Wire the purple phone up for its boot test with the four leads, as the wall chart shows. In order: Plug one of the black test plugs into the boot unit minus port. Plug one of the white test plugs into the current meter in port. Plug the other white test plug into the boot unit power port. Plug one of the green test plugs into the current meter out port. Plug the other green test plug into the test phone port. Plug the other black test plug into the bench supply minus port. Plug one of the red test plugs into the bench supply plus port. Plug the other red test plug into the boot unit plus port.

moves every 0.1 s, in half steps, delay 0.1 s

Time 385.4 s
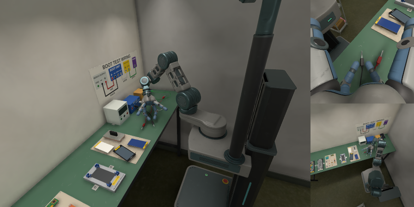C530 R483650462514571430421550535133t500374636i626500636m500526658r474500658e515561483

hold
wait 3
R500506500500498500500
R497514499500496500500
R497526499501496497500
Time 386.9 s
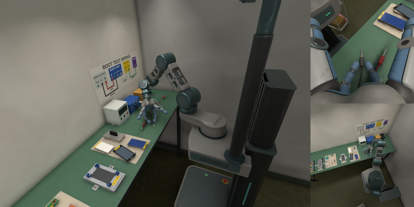C530 R482656461516571431420550533132t500374636i626500636m500524657r475500657e512563484

Rm500494501r506500501
Rm500493501r507500501
hold
Rm500497501r502500501
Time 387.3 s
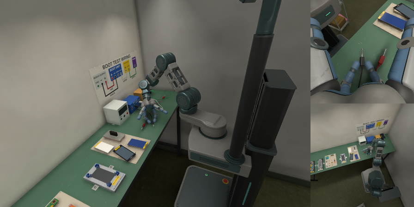C530 R482656461516571431420550533129t500374636i626500636m500522657r478500657e512563484

Rm499498500r500501501
Rm499498500r500501500
Rr500501500
Rr499501500
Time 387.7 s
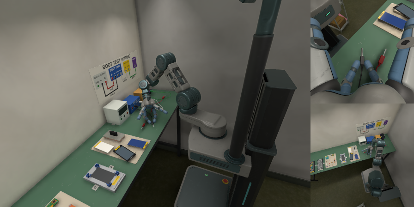C530 R482656461516571431420550533128t500374636i626500636m500521659r479500659e512563484

R500502500
hold
Rr498500501
hold
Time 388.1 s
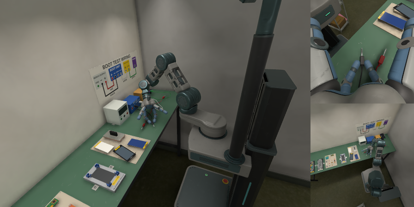C530 R482656461516571431420550533128t500374636i626500636m500521659r479500658e512563484

hold
R500494500r497500501
R500484500
R500470500m499497499r499500501
R500462500m500496499r506500499
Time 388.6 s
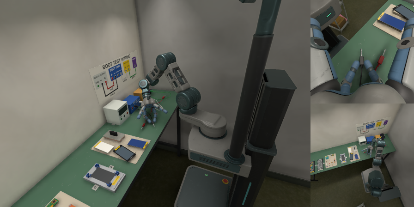C530 R482653461516571432420550533127t500374636i626500636m500520658r475500660e513562483

R500470500r507500499
R500484500m500496500
Rr504500500
hold
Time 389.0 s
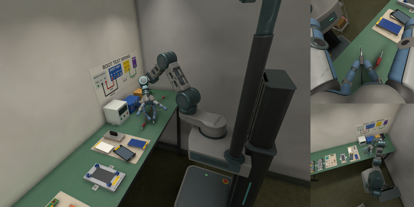C530 R482649461516571432420550533125t500374636i626500636m500518659r477500660e514561482

Rm500496499
hold
Rm500497499
Rm500487495r514500495
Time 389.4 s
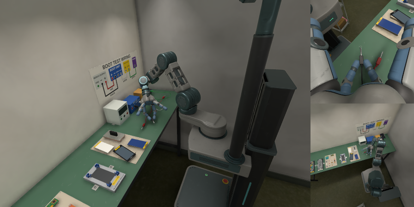C530 R482649461516571431420550533124t500374636i626500636m500517659r477500661e514562482

Rr515500494
Rm500489495
Rm500492496
hold
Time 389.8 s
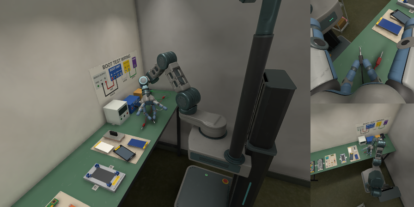C530 R482649461516571431420550533121t500374636i626500636m500514658r478500661e514562482

Rm499493497
hold
hold
hold
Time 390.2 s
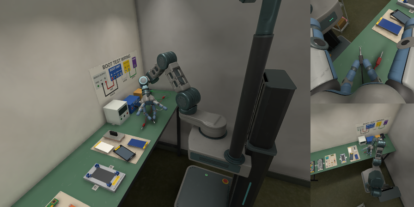C530 R482649461516571431420550533122t500374636i626500636m500515659r478500661e514562482

hold
R500498500499506498500
R499494498499514498500
R499490498501528497500
R498488497501540497500
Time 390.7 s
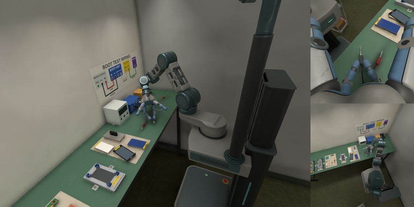C530 R482648461512571430423551538122t500374636i626500636m500515659r478500661e516560482

R493488497501548497500
R490488499500554496500
R488490500501556494500
R487490501500556496500
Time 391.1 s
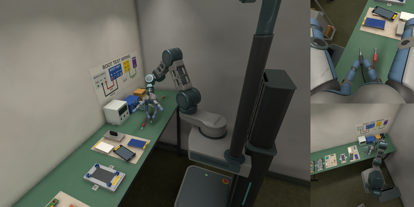C530 R480646461492571430439553560122t500374636i626500636m500515659r478500661e523556479

R484492501500554496500
R482494502500556496500
R479496501498556497500
R481496503498556497500
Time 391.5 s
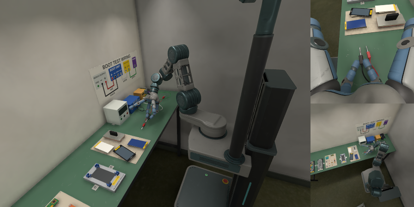C530 R475645461465572440475555580122t500374636i626500636m500515659r478500661e532550469

R479498504498554497500
R478498502498552497500
R481500503498544497500e491494437
R486500504499532498500e475498438
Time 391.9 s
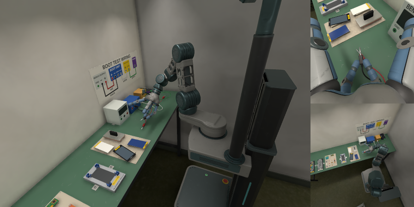C530 R470644463446572456508557582122t500374636i626500636m500515659r478500661e534548457

R487500499499526498500e478500447
R490500499499524498500e487500456
R486500504497532499500e487500449
R477502505496544498500e484500434
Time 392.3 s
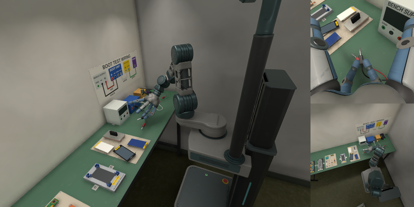C530 R468644463439572466525558578122t500374636i626500636m500515659r478500661e531548447

R472504504496554498500e488500425
R471504507496556498500e492498424
R469504510497556499500e493498429
R464504511497556499500e493500433
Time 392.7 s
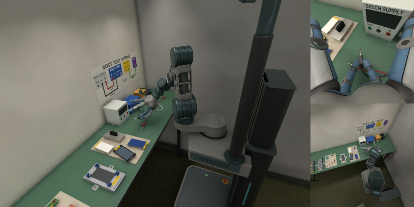C530 R462645465431572488552560561122t500374636i626500636m500515659r478500661e528548432

R458508512497556499500e492502439
R452510518497556499500e488506448
R448510519497548499500e482508464
R449508521498536501500e478510481
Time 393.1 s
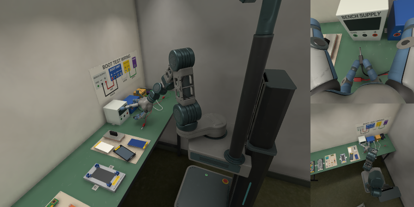C530 R453647469432572513572561534122t500374636i626500636m500515659r478500661e526549423

R459506517501522502500
R476504511
R489500505
hold
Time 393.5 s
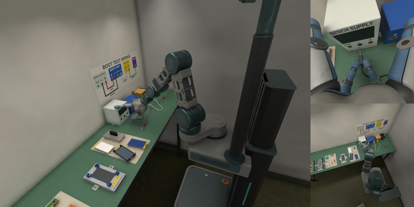C530 R446648472434572522575562524122t500374636i626500636m500515659r478500661e523550422

hold
hold
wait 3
R497502502499502498500
R493502504
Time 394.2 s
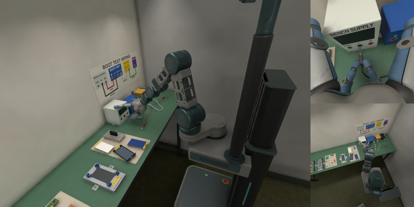C530 R446648472434572522575561524122t500374636i626500636m500515659r478500661e523550422

R489500505500502500500
R488500508
R484500508
R482502509
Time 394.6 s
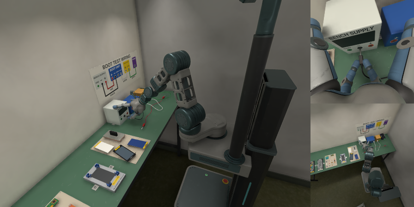C530 R443648473435572523576561523122t500374636i626500636m500515659r478500661e521550423

R482500509
R485500507
R490500506
hold
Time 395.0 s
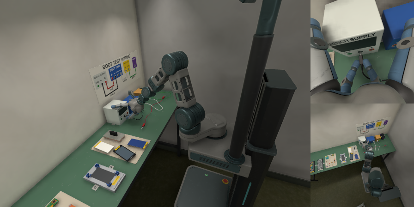C530 R440649475435572523576561523122t500374636i626500636m500515659r478500661e519551425

hold
hold
hold
R492500503
R487500506
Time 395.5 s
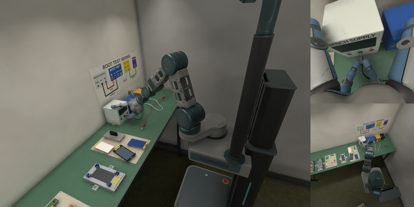C530 R440648475435572523576561523122t500374636i626500636m500515659r478500661e519551425

R485500507
R484500508
R487500506
R489502505
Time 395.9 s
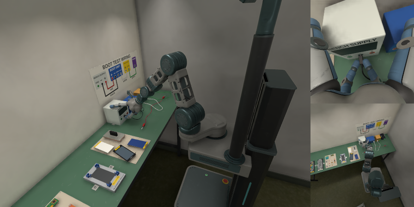C530 R438648476435572523576561523122t500374636i626500636m500515659r478500661e518552426

hold
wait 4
R497500502
R500500500500502500500
R502500499
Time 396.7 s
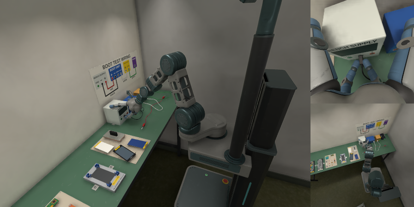C530 R437648476435573523576561523122t500374636i626500636m500515659r478500661e517552426

R503500498
hold
hold
Rm500507500r496500500
Rr494500500
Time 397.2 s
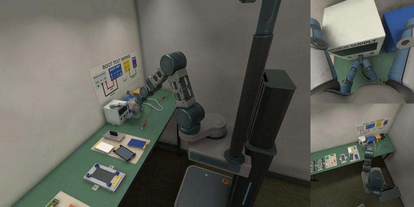C530 R437648476435572523576561523122t500374636i626500636m500515659r478500661e518552426

Rr493500500
Rm500506499
R502500499m500506499r500500499
Rm500507500r501500498
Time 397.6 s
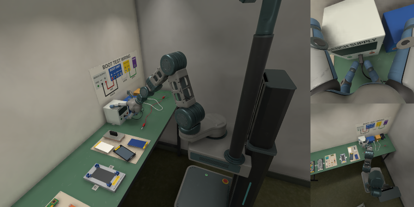C530 R438648476435572523576561522129t500374636i626500636m500521658r471500661e518552426

Rm500505500r500500498
Rr499500498
Rr500500498
hold
Rr500500499
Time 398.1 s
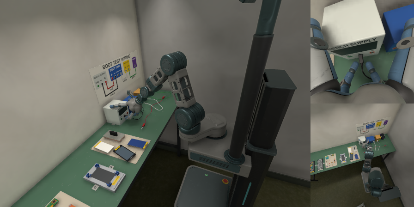C530 R438648476435572523576561522135t500374636i626500636m500528658r472500658e518552426

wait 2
R504490500500496500500
R511478495500492500500
R522470491503480501500
R530470483506466501500
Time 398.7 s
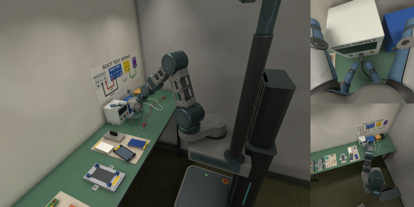C530 R439645475434572521575561526135t500374636i626500636m500528658r472500658e519551425

R534478483506454501500
R534484483507448503500
R533492484505446504500
R530496483505444504500
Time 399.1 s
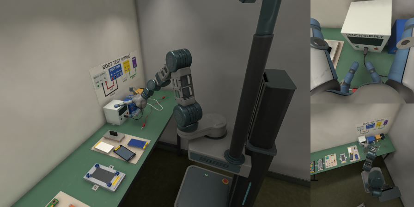C530 R446641471430571502562560552135t500374636i626500636m500528658r472500658e524549428

R528500485503444505500
R526502486504444507500
R525504487504444507500
R523506488504446507500
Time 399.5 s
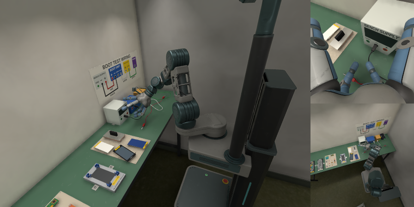C530 R453641466432569474530558575135t500374636i626500636m500528658r472500658e524552443

R523508488502446506500
R523510488500446507500
R521510489500446507500
R521512489500446507500
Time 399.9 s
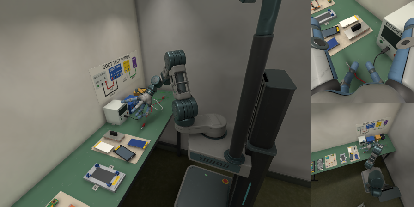C530 R457643463441566453501558581135t500374636i626500636m500528658r472500658e523555453

R523514488500446507500
R523514488500446507500
R524516485498446508500e474540552
R524520485497450507500e473536548
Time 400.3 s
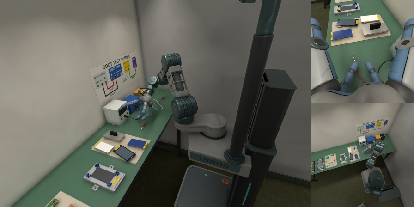C530 R462645460460564434466557575135t500374636i626500636m500528658r472500658e519561466

R520522487498460504500e475526542
R518520491498470504500e485514529
R512516492499482503500e488508519
R505510497
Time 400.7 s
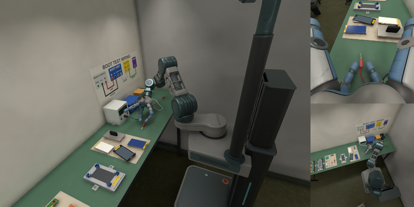C530 R467650457478561424444556562135t500374636i626500636m500528658r472500658e514567475

hold
hold
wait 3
R500506500
R501514497
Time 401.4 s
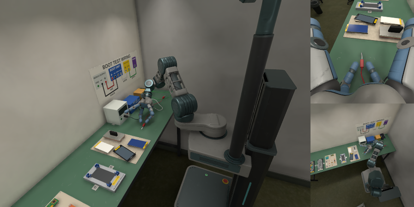C530 R467650457478562424444556562135t500374636i626500636m500528658r472500658e513567476

R501524497
R499530498500498500500
R500524500
R500512500
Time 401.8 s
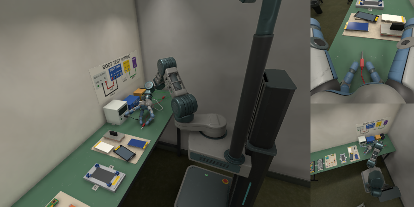C530 R468655457478561424444556561135t500374636i626500636m500528658r472500658e513569477

Rm500502500
R500504500m500504500r497500501
Rm500506501r495500502
Rm500509502r493500503
Rm500510503r490500504
Rm500494501r506500501
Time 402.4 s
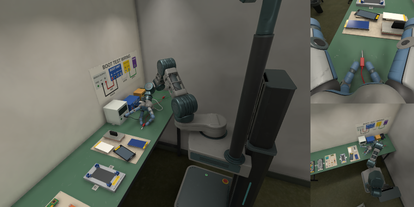C530 R468656457479562424443556561134t500374636i626500636m500527656r474500657e512570477

hold
Rr506500501
Rm500496500r506500500
Rm500497500r506500500
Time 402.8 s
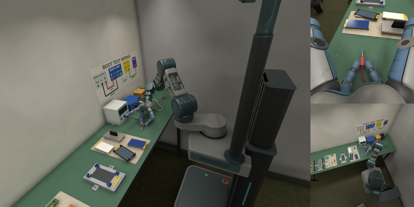C530 R468656457479562424444556561129t500374636i626500636m500522658r479500658e512570477

Rm500496500r507500500
hold
Rm500495500r507500500
Rr509500498
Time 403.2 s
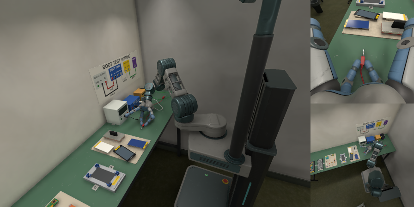C530 R468656457479562424444556561128t500374636i626500636m500521659r481500660e512570477

hold
hold
R499492498
R499484498
